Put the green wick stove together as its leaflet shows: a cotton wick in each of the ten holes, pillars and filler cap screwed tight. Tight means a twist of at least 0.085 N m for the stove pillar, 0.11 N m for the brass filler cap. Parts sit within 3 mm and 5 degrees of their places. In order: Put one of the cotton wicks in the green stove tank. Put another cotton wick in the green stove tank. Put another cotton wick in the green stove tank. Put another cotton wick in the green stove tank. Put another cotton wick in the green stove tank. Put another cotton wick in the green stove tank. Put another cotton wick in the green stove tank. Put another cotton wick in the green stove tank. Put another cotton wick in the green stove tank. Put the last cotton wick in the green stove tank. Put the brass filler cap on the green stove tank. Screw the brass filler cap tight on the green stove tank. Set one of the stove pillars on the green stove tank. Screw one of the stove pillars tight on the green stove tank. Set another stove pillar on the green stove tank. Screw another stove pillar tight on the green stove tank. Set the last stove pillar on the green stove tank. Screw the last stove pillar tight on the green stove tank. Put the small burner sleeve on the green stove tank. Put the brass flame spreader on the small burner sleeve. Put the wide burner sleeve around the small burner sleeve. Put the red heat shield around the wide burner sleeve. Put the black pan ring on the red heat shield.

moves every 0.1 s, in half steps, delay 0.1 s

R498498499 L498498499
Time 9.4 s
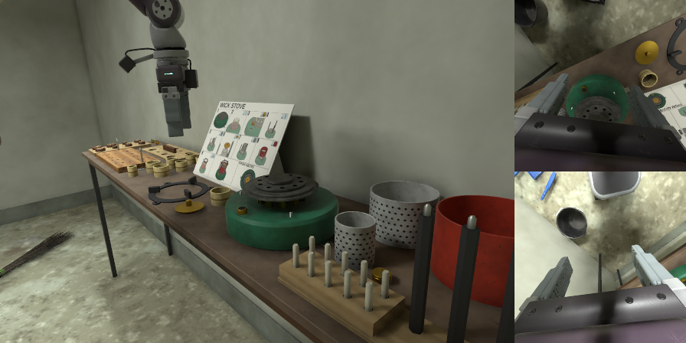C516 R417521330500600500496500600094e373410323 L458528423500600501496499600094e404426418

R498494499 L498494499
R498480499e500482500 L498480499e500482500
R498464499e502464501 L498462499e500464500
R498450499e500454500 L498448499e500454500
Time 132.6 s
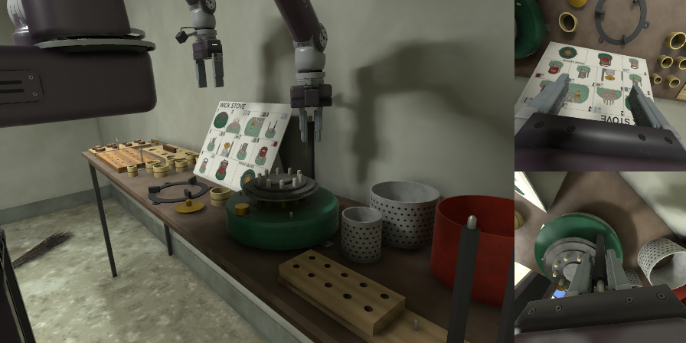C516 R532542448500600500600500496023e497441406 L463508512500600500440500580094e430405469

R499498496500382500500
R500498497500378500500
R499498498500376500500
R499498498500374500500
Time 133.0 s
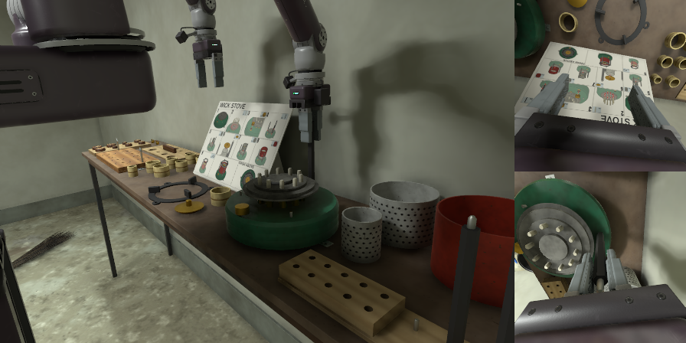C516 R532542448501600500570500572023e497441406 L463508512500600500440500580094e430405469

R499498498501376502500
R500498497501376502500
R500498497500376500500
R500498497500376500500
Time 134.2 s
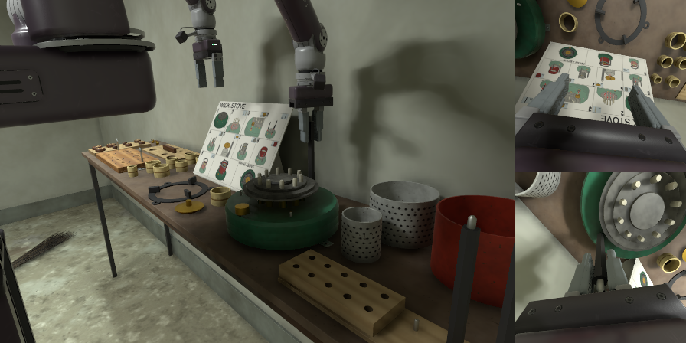C516 R532542448500600500406500465023e497440406 L463508511500600500440500580094e430405469

R499498498500378500500
R499498498500376500500e497510497 Le500502503
R497498497500376500500
R499498496500378500500
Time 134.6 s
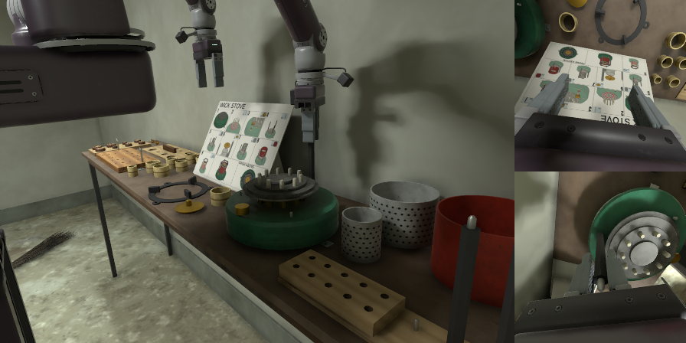C516 R532542448500600500468500405023e497441406 L463508511500600500440500580094e430405469

R500498497501398502500
R500498497501420502500
R499498498500446500500
R499498498502470499477
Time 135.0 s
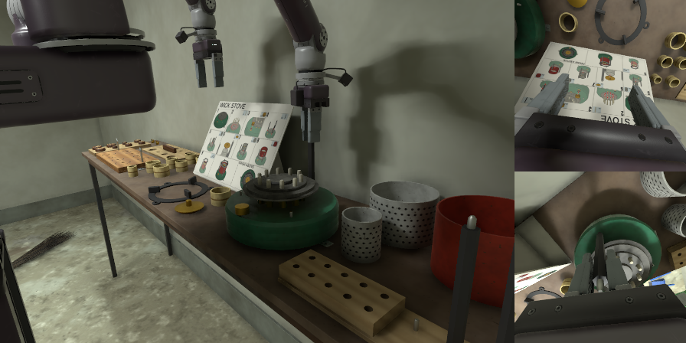C516 R532542448500600500538500408023e497441405 L463508511500600500440500580094e430405469

R499498498502486499500
hold
R499498498500500500500
R499498498500508500500
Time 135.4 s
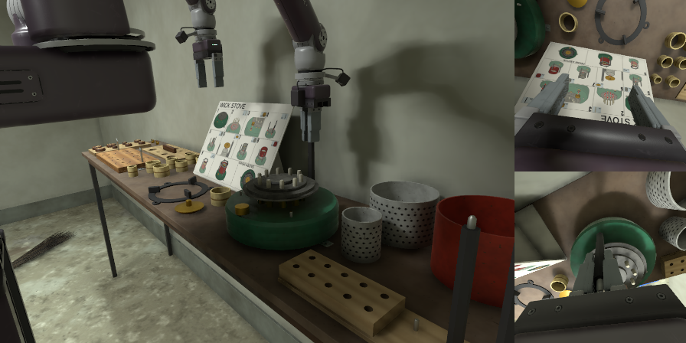C516 R532542448500600500544500410015e497441405 L463508511500600500440500580094e430405469

R499498498500550500500
R499498498500594500500
R499498498500616500500
R500498497500620500500
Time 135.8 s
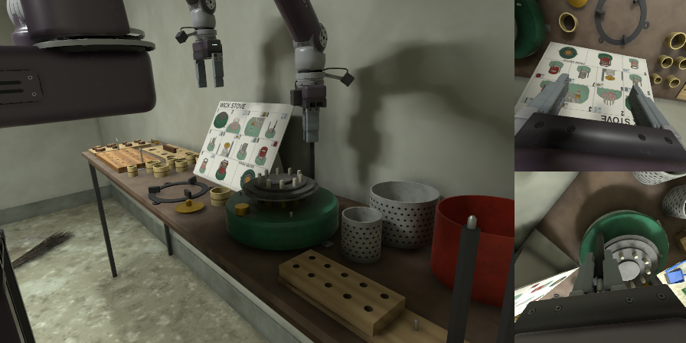C516 R532542448500600500501500400015e497441405 L463508511500600500440500580094e430405469

R500498497499622498500
R499498498499622498500
R500498497499620498500
R500498497499622498500
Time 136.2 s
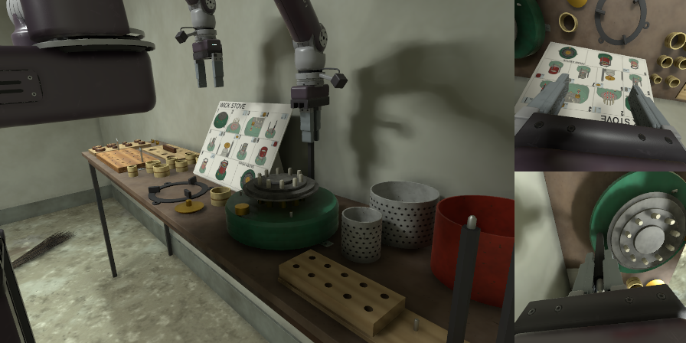C516 R532542448500600500424500435015e497441405 L463508511500600500440500580094e430405469

R499498496499620498500
R498498497499622498500
R498498497498622501500
R499498496498622501500
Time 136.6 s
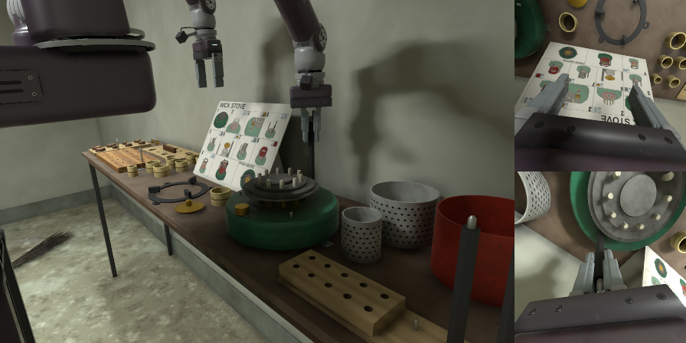C516 R532542448500600500404500528015e497441405 L463508511500600500440500580094e430405469

R497498497498620501500
R497498497498622501500
R497498497498620501500
R497498497498622501500
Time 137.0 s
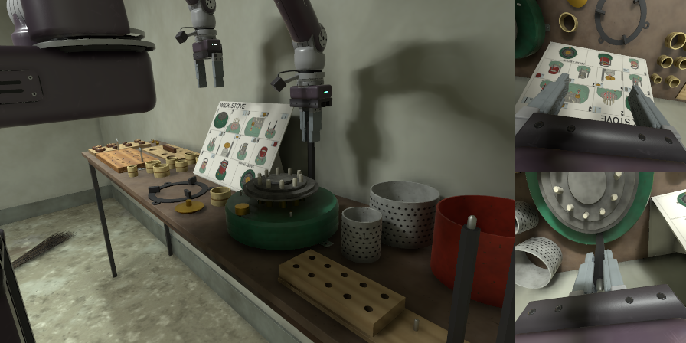C516 R532542448501600500450500587015e497441405 L463508511500600500440500580094e430405469

R497498497500622500500
R497498497500622500500
R499498498498620501500
R499498498500620500500
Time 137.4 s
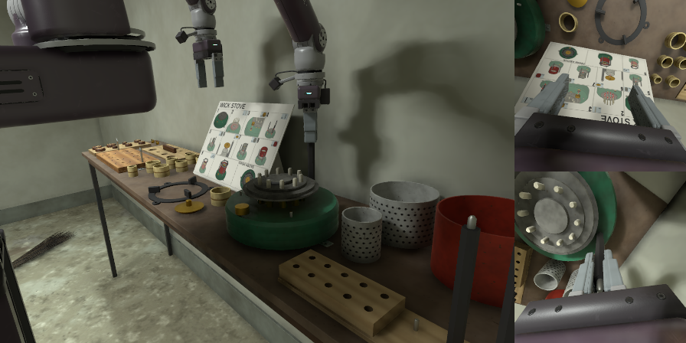C516 R532542448500600500545500589015e497441406 L463508511500600500440500580094e430405469

R497498497500622500500
R499498498500622500500
R499498498500620500500
R499498498500612500500
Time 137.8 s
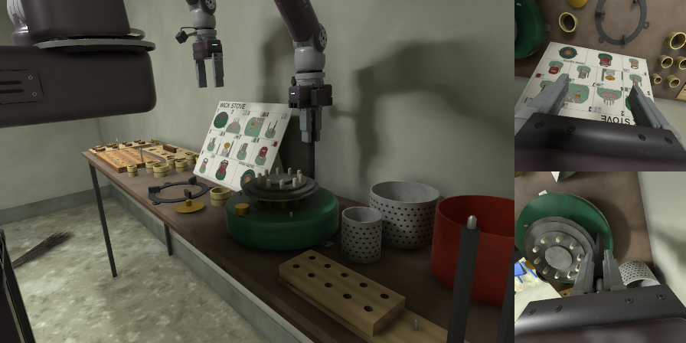C516 R532542448500600500594500533015e497441406 L463508511500600500440500580094e430405469

R499498498500572500500
R499498498500528500500
hold
hold
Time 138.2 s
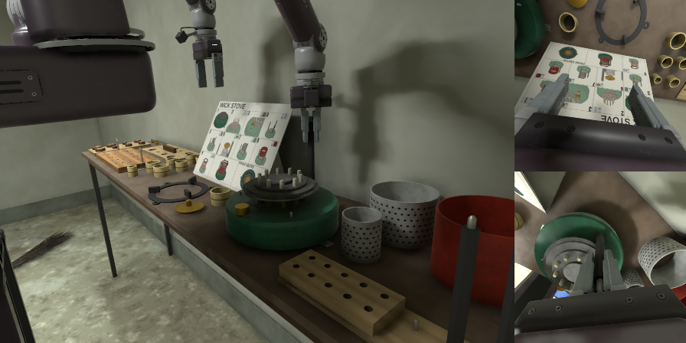C516 R532542448500600500600500490015e497441406 L463508511500600500440500580094e430405469

R499498498500500500510
R499498498500500500508
R497498497500492500500
R499498496500450500500
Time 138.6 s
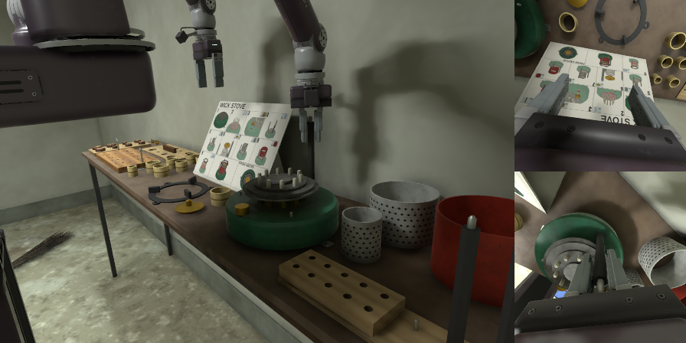C516 R532542448500600500600500491023e497441406 L463508511500600500440500580094e430405469

R499498496500404500500
R499498498500382500500
R499498498501376502500
R500498497501376502500
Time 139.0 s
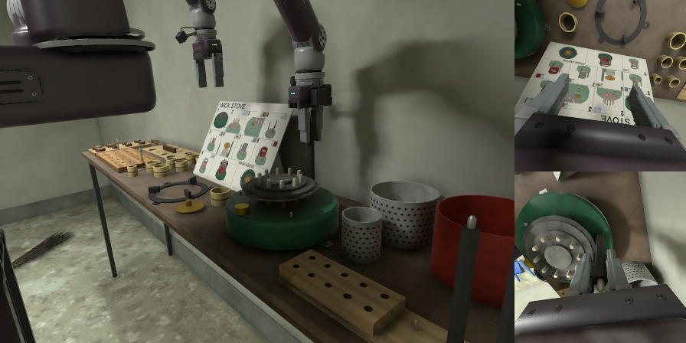C516 R531542448501600500584500554023e497441406 L463508511500600500440500580094e430405469

R500500497500376500500
R499498498500376500500
R497498497500376500500e499510498 Le500502503
R499498496500376500500
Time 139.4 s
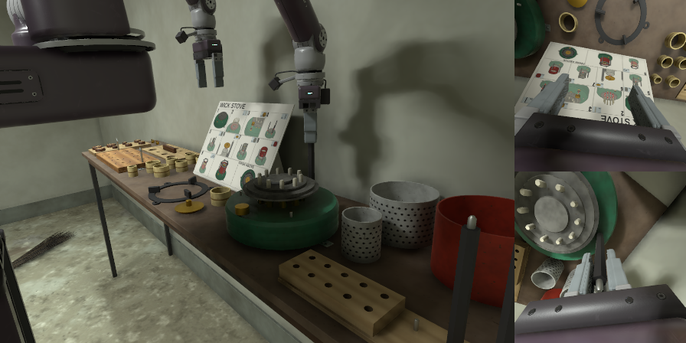C516 R532542448500600500498500600023e497441406 L463508511500600500440500580094e430405469

R499498496500376500500
R499498498500376500500
R499498498500376500500
R499498498498378501500
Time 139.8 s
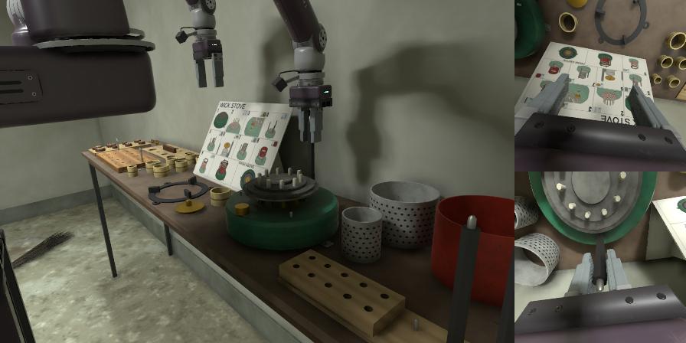C516 R531542448500600500421500561023e497441405 L463508511500600500440500580094e430405469

R500498497500376500500
R500498497500378500500
R499498496500376500500
R497498497500376500500
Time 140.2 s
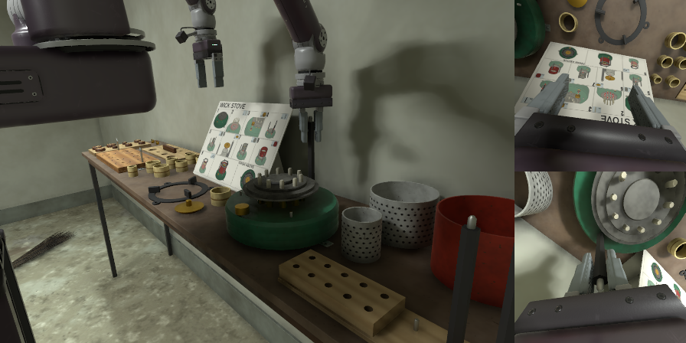C516 R532542448500600500403500476023e497441406 L463508511500600500440500580094e430405469

R499498498500376500500
R499498498500376500500
R499498498500378500500
R499498496501376502500
